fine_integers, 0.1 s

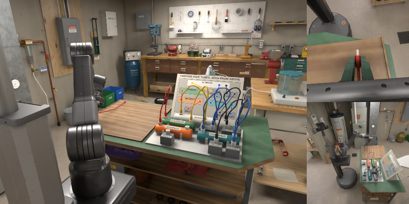R 496 353 949, -54 2 -84, 4 100 0, 13. Base. Camera -433 -467 1445, 86 37 -33, 39 -92 -2
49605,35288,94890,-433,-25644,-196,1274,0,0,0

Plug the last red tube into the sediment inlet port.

48819,33050,99590,-2290,-27108,494,0,2,-7,0
